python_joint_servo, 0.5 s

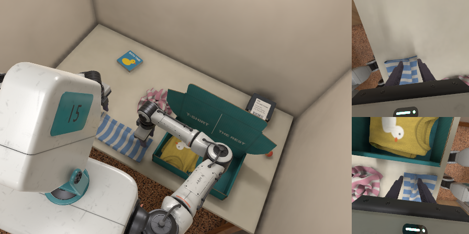R joints 74 23 -93 96 74 -82 -6, 432 -64 42, 0 0 -100, -98 18 0, 50. L joints 73 37 -90 93 76 -81 -43, 475 176 42, 0 0 -100, 98 -17 0, 51. Torso joints 405. Base. Camera -27 -229 1179, 47 6 -88, 32 -94 11
right.servo_j([1.283, 0.404, -1.616, 1.668, 1.289, -1.440, -0.105])
right.gripper.move(0.050)
left.servo_j([1.279, 0.650, -1.571, 1.624, 1.328, -1.409, -0.752])
left.gripper.move(0.051)
torso.move(0.405)
base.move(0.000, 0.000, 0.000)

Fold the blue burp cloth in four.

right.servo_j([1.346, 0.385, -1.623, 1.668, 1.348, -1.454, -0.247])
left.servo_j([1.302, 0.664, -1.544, 1.689, 1.345, -1.460, -0.558])
